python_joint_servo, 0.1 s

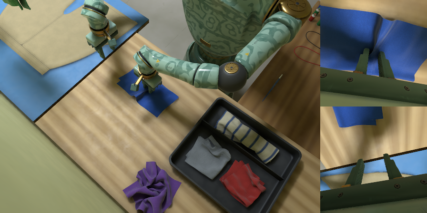R joints 79 45 -55 105 132 -141 18, 521 -242 112, 0 2 -100, 100 -1 0, 44. L joints 102 2 -104 81 117 -91 102, 501 -44 14, 0 0 -100, -7 -100 0, 22. Torso joints 213. Base. Camera 855 307 933, -32 -26 -91, -65 76 1
right.servo_j([1.383, 0.778, -0.954, 1.827, 2.303, -2.465, 0.309])
right.gripper.move(0.044)
left.servo_j([1.780, 0.037, -1.811, 1.416, 2.038, -1.582, 1.778])
left.gripper.move(0.022)
torso.move(0.213)
base.move(0.000, 0.000, 0.000)

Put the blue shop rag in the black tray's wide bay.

right.servo_j([1.385, 0.778, -0.954, 1.826, 2.304, -2.465, 0.310])
left.servo_j([1.777, 0.032, -1.820, 1.420, 2.033, -1.583, 1.789])
left.gripper.move(0.018)
